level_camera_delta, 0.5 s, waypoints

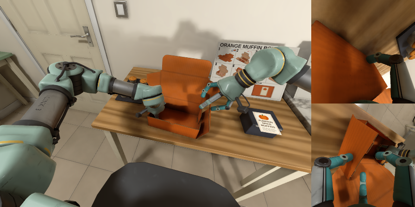R 212 369 383, -48 86 18, -80 -51 30, 62, tips 0 -36 143, 36 21 143, -35 20 143. L 3 509 478, 7 87 50, -90 -17 41, 5, tips 0 16 132, 4 -6 132, -7 -5 132. Base. Head 14 44. Camera 525, 0 69 72, 100 0 0

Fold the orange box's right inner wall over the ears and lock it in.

R629526454499500499503t500495500i499499500m500500500 L497523502507497501502t500485489i481514479m521513480 B500500500
